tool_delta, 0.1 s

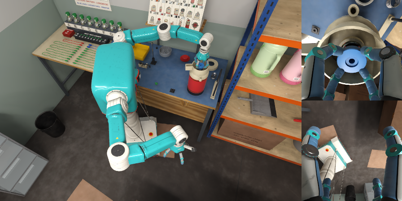R 80 1040 359, 0 100 -2, -93 0 -36, 126, tips 0 -72 123, 72 0 123, 0 73 123, -73 0 123. L 296 977 961, -1 100 0, 69 0 72, 44, tips 0 29 122, 28 0 122, 0 -28 122, -28 0 122. Base. Camera 2019, -5 82 56, 100 6 0

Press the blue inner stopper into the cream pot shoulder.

R500500500t500500500i500500500m500500500r500500500 L501499504500500500485t500472485i462500476m500538476r538500476 B500500500
